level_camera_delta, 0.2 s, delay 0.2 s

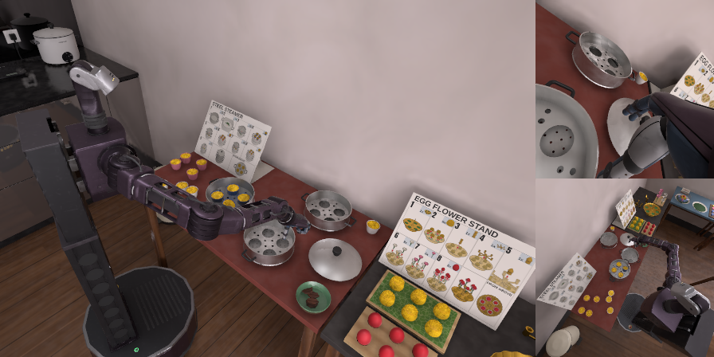R 142 914 857, 0 100 -1, 89 0 46, 78, tips 12 -6 104, 20 85 106, 5 85 106, -8 34 55, -18 33 50. Base. Camera 1044, 3 61 79, 100 -4 0

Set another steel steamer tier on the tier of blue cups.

R473505512500464500499t500500500m500500500r500500500l500500500 B500500500
